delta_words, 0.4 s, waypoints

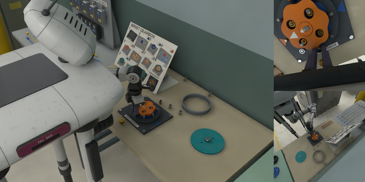R -22 936 1035, 0 100 0, 39 0 -92, 14. Base. Camera 998, -1 62 79, 100 2 0

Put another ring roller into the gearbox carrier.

R right 0 tipaway 0 open 15 B500500500
